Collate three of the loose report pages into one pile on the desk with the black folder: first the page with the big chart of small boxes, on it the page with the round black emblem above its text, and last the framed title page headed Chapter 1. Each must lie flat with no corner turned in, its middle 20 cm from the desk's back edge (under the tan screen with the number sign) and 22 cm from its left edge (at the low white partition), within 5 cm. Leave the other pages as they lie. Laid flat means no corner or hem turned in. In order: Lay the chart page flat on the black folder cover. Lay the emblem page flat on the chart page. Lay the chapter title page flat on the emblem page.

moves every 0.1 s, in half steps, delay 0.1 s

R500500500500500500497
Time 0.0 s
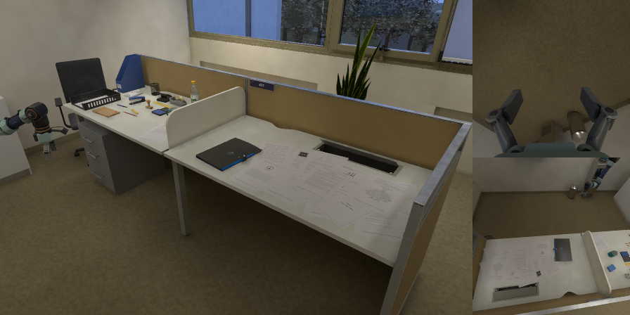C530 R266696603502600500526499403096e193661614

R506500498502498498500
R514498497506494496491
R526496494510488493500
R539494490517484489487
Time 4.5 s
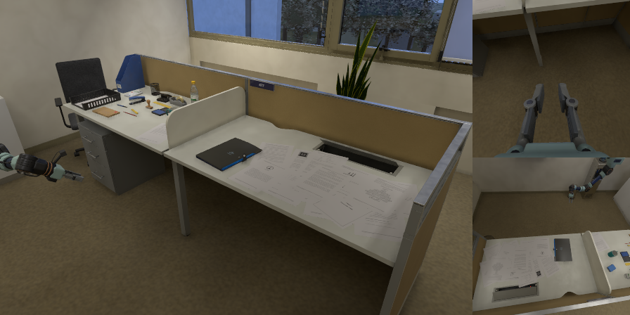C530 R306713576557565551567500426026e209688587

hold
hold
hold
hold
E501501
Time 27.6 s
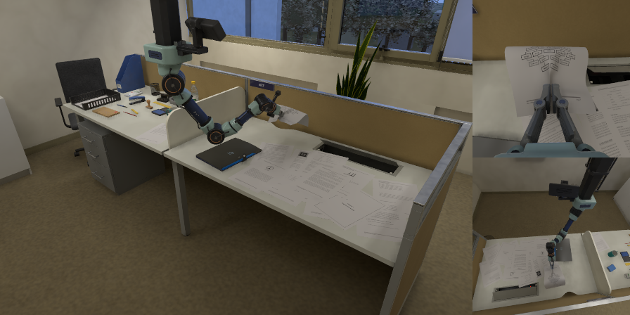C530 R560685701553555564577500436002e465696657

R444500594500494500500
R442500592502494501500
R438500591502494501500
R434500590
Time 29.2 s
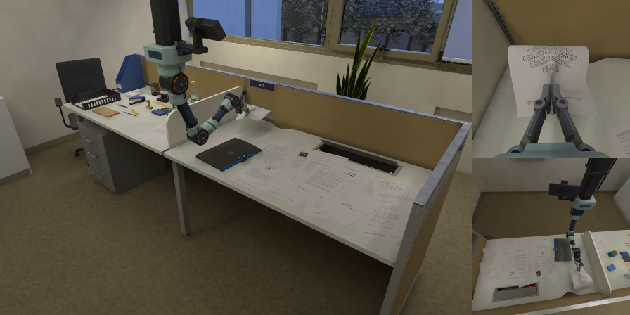C530 R515707755544559568584500446002e438706668

R487568479497500503500
R483564476497500503500
R483558476496500502500
R486558476496500502500
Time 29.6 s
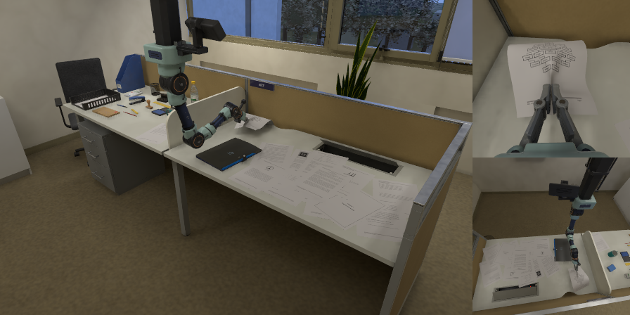C530 R512721750543561566584500446002e433708662

R486558476496500502500
R486558476
R487550479496500502500
R490540484
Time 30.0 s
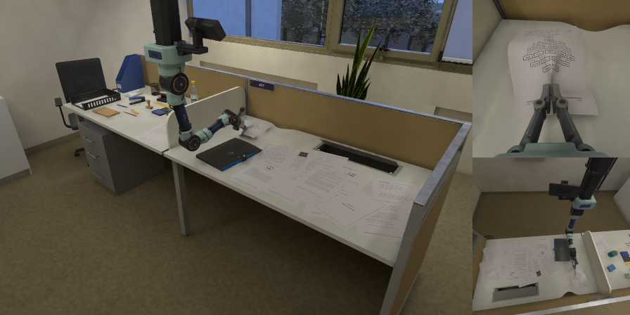C530 R510733746542563565584500446002e428709658

R495522491
R497508497500500500532
R500500500
hold
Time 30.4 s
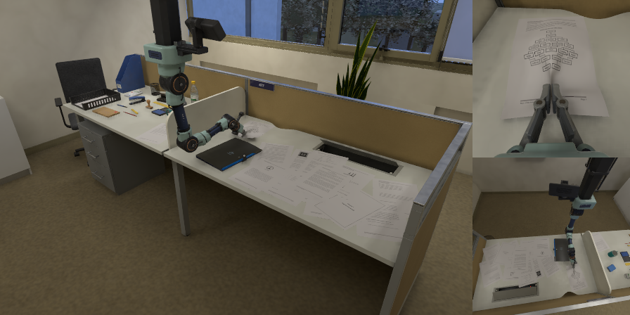C530 R508737744542564564584500446008e427709657

hold
hold
hold
hold
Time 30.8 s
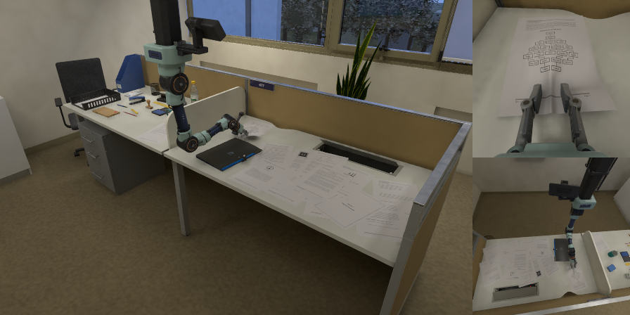C530 R509737744542564564584500446034e427709657

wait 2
R497486495
R493468489
R487450481
R486436476
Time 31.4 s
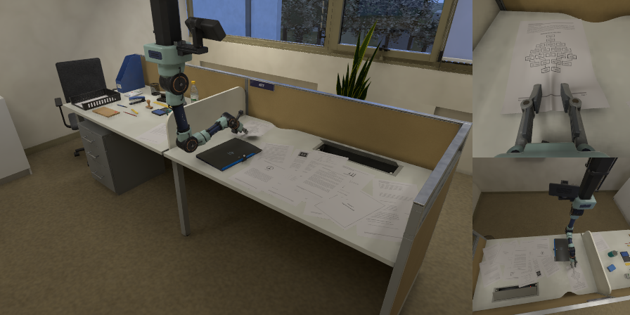C530 R507730742542564564584500446034e426709656

R487432469
R495430459
R507440444500502500500
R523454428500504500500
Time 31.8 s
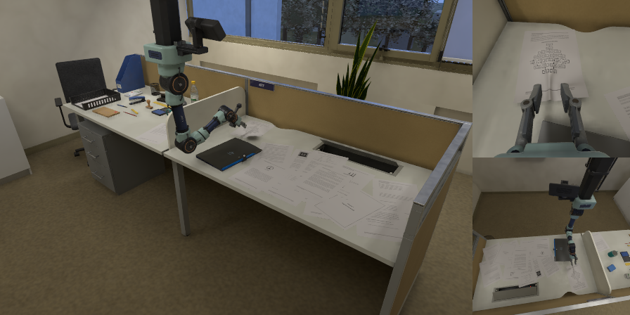C530 R506717733542564564584499445034e424710654

R537474414499504502500
R545488405499506502497
R546496400500506500500
R540502398500506500500
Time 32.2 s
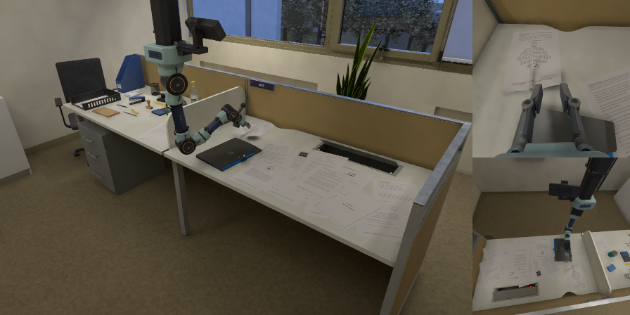C530 R513713714544564563582500442031e424710652

R534502396500506500500
R529502395500508500500
R525502391497508500500
R518502390497508500497
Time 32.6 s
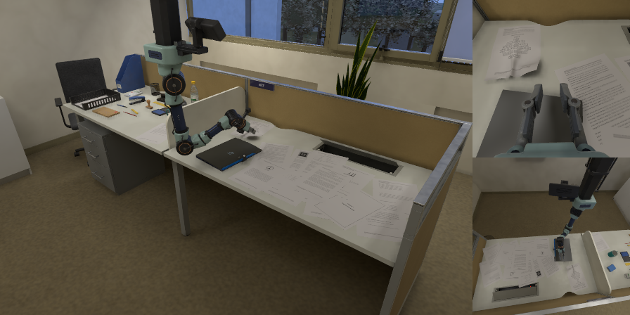C530 R519713693547564561579500439031e423710650

R512500391498506499497
R505500390500506500500
R501502389499508502500
R494502391499508502496
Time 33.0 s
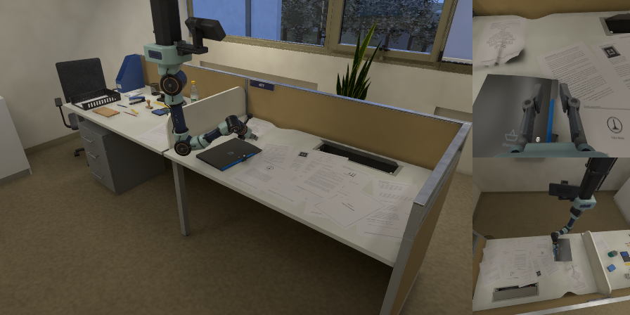C530 R520713670550564559576500435028e424710649

R486502390497506500500
R481502394497506500500
R479502403499508502500
R477502414
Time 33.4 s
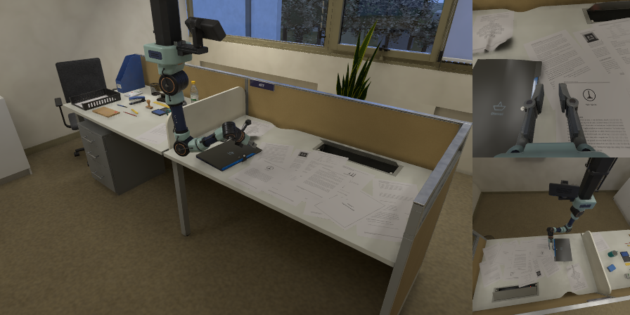C530 R516713648552564556573500432027e424710647

R479502434500504500500
R484500453
R491502477499502502500
hold
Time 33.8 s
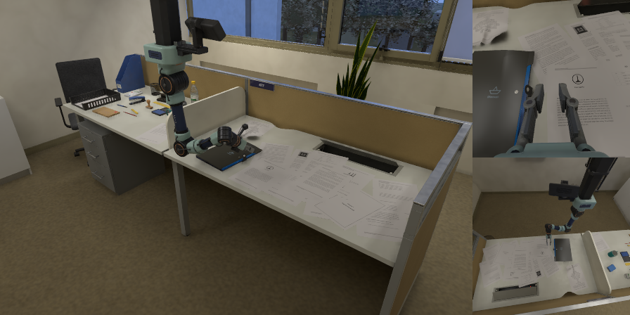C530 R512713638554564555572500430027e425710646

R501500498
hold
B501499500
B504493500
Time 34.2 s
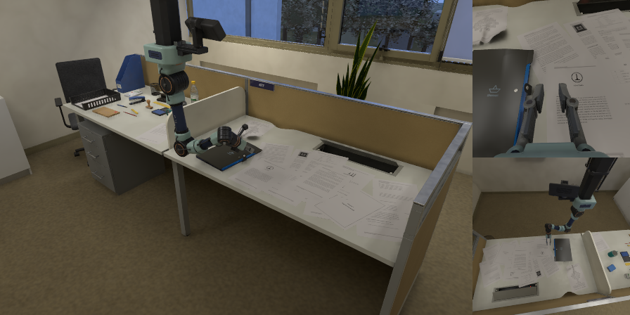C530 R512713638553564555572500430027e425709645

B510481500
R498500496 B517467500
B523455500
B526449500
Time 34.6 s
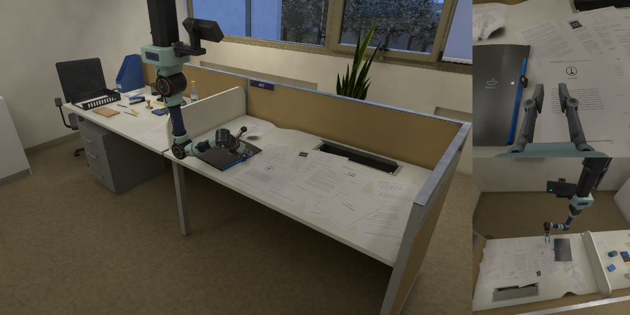C530 R509713625553564555572500430027e422709633

B527447501
B525449501
B522455500
B517466500
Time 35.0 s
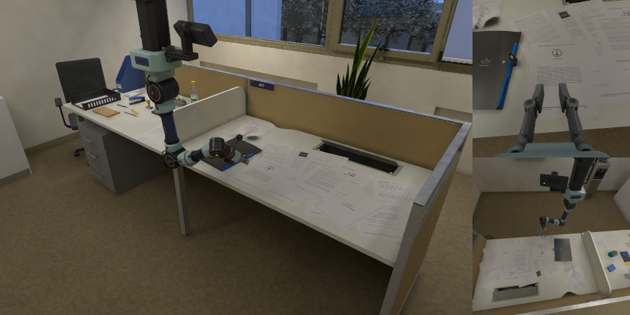C530 R503713602553564555572500430027e416709610

B510480500
hold
hold
hold
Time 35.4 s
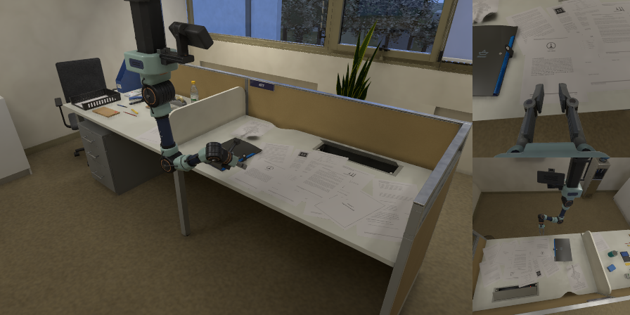C530 R501713597553564555572500430027e414709604

hold
hold
hold
R505514504
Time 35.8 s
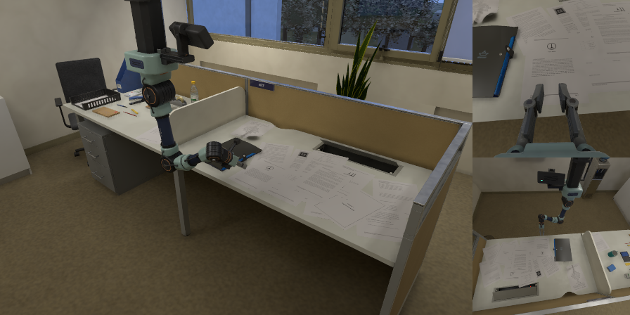C530 R501713597553564555572500430027e414709605

R511530506
R518550512500498500500
R521562515
R520566514
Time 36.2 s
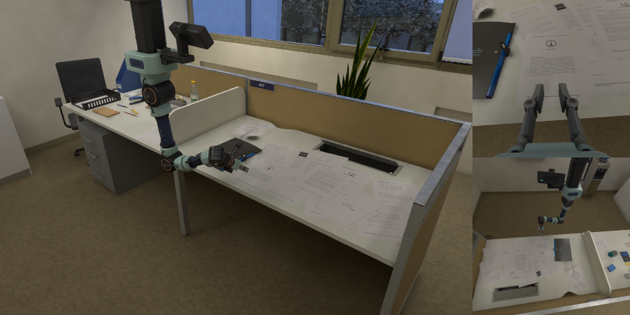C530 R505722599553564556572500431027e413710606

R515566510
R509558505
R505550504
R502540501
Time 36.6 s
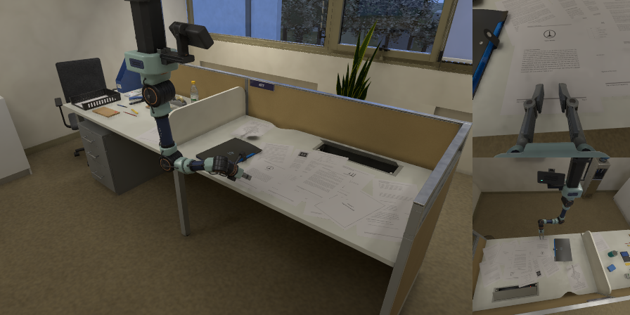C530 R507735601553564556573500431027e412710607

R500532500
R500518500
R500508500
hold
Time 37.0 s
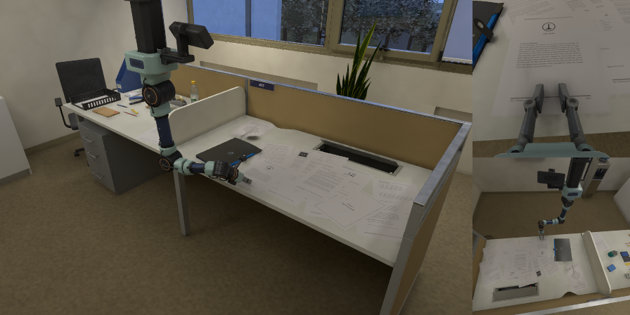C530 R508738601553564556572500431027e411710607

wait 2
R499506502
hold
R497506500499498502490
R497506500499498502490
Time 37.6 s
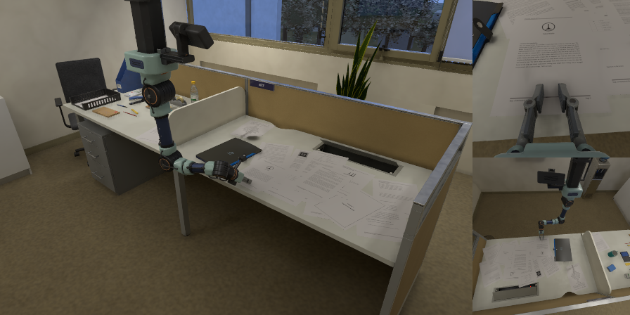C530 R508738601553564555572499431026e411710607

R499506502500500503490
R499506502500500503491
R499506502500500500491
R496508502499500502493
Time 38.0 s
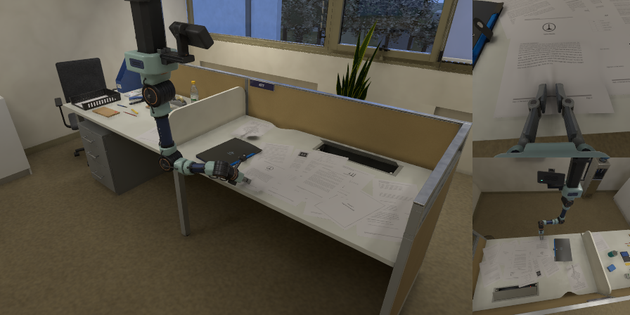C530 R508738601553564556573500432009e411710607

hold
hold
R500508500
hold
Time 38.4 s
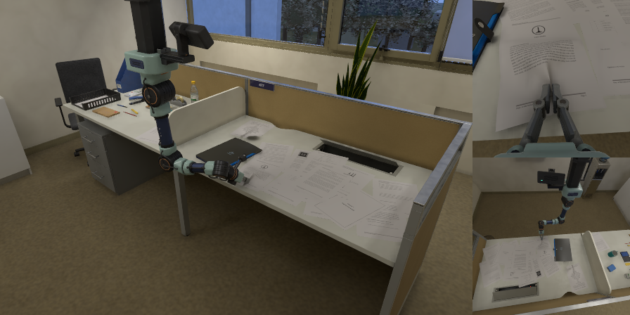C530 R508738601553564556573500431003e411710607

hold
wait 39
R497504500
R497492500
R499476502500500500495
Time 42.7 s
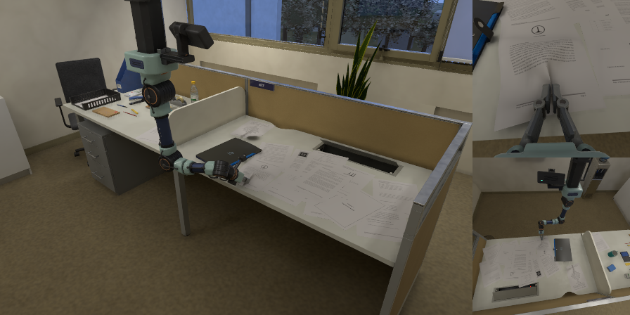C530 R507738601553564556573500431002e411710607

R500452500
R503434500501500498500
R501418498504500498500
R502408501507500495500
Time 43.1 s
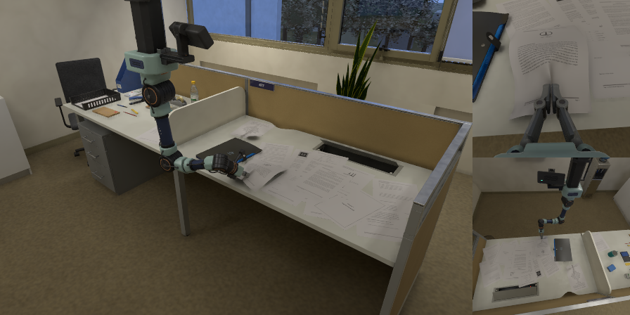C530 R507725601553563556572500431001e413710606

R502402501507498495500
R502400501507498495500
R503400500507498495500
R500400500508500494500
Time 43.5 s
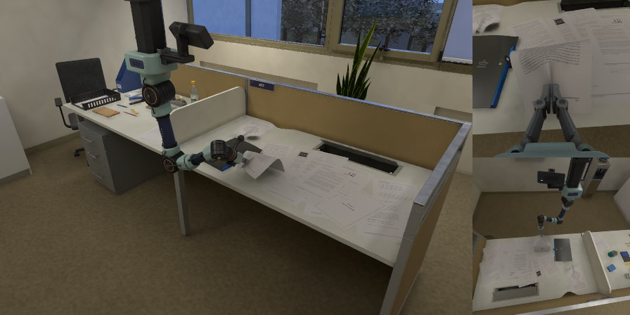C530 R508705601556559558572500431001e419709602

R500410500507500495500
R500422500505498497500
R503438500505498497500
R502458501
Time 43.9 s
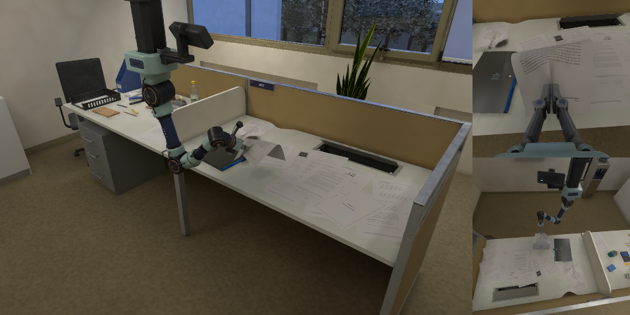C530 R508688601557556560573500431001e426707597

R500478503
hold
hold
hold
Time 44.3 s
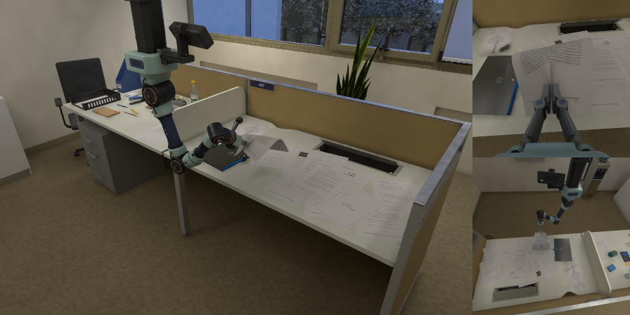C530 R508685601557555561573500431001e428707596

hold
hold
hold
hold
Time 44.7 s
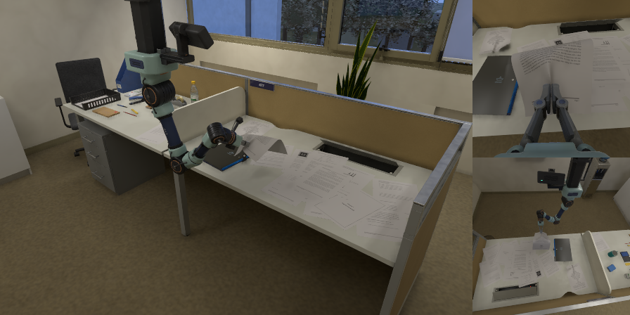C530 R508686601557555561573500431001e428707596

hold
hold
hold
hold
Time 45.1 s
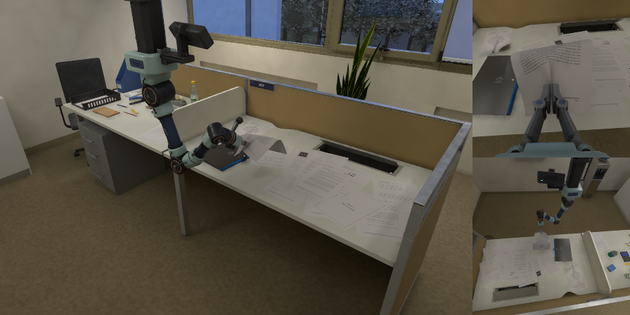C530 R508686601557555561573500431001e428707596

hold
hold
hold
hold
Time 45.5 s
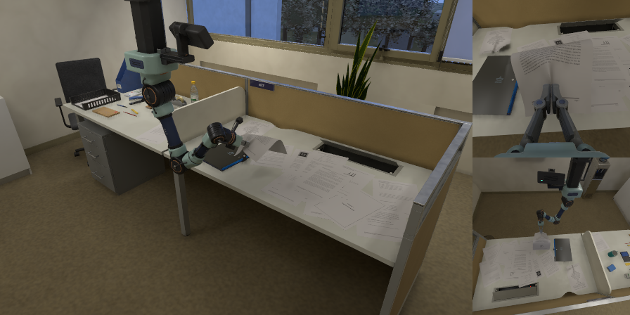C530 R508686601557555561573500431001e428707596

hold
B498504500
B492514500
B484528501
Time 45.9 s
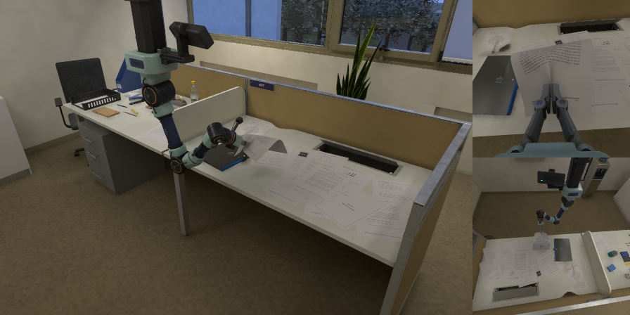C530 R508686603557555561573500431001e428707598

R501500506 B478540501
B473548501
B471553501
B470553501
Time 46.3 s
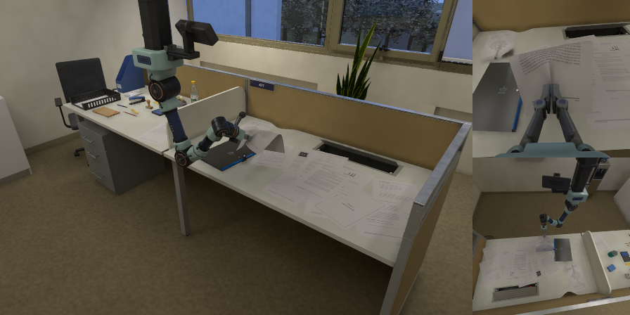C530 R513686624557555561573500432001e433707619

B474548501
B478540500
B485528500
B492514500
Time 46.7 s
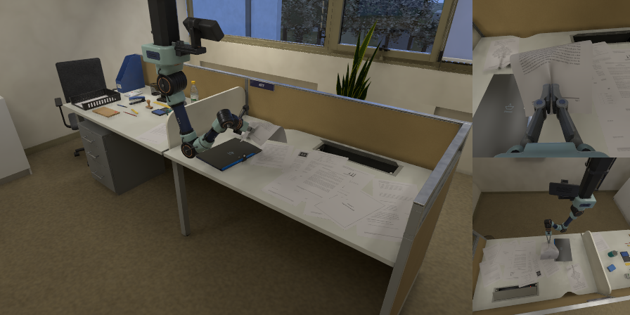C530 R517686644557555561573500432001e437707638

hold
hold
hold
hold
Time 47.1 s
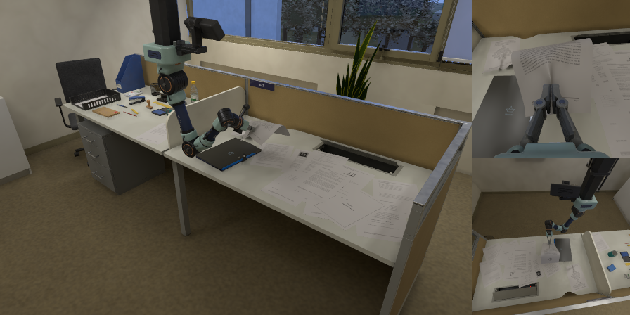C530 R517686644557555561573500432001e437707639

hold
hold
hold
hold
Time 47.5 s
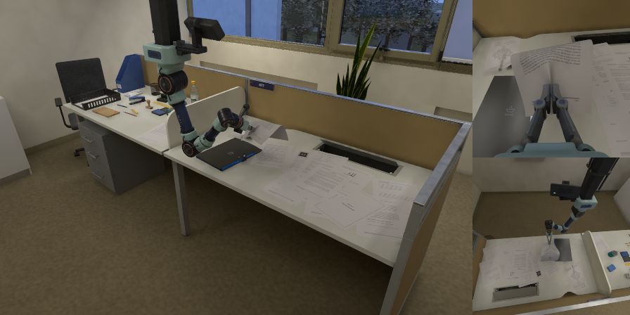C530 R517686645557555561573500432001e438707639

hold
R508500515
R517500533500498500500
R529500558
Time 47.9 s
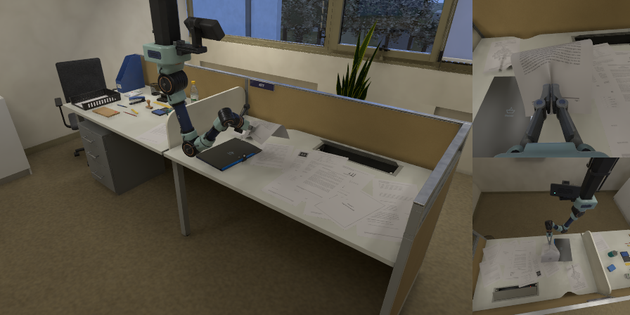C530 R519686648557555561573500432001e438707640

R536500579500498500500
R537500596500496500500
R535498605501496498500
R528498607
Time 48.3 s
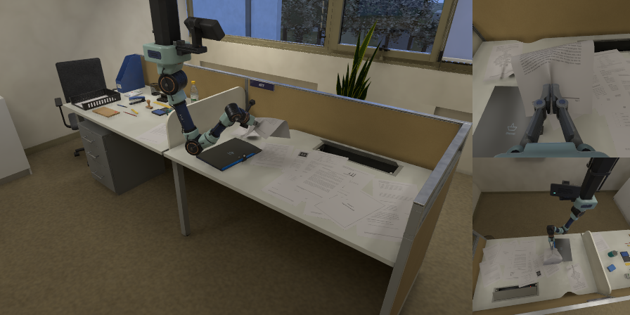C530 R527686666555555563575500434001e442706645

R522498612501498498500
R515500614501496498500
R510498613501496498500
R503500615501496498500
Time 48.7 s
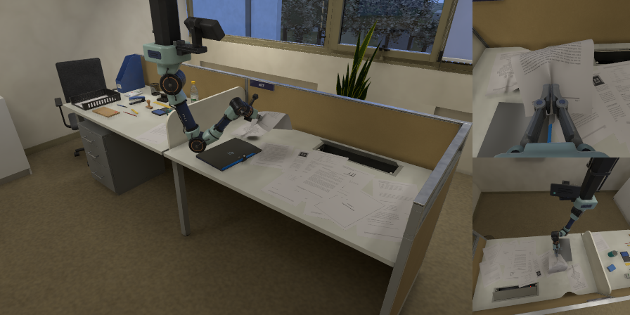C530 R531686686554555564576500435001e443706650

R498500615500496500500
R492498613
R488498612501496498500
R481500614
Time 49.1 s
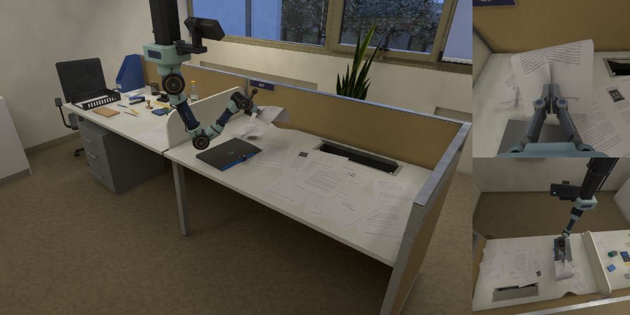C530 R530686713552555565578500437001e445705660

R475500612501496498500
R470498611
R467498608502496501500
R460502605502496501500
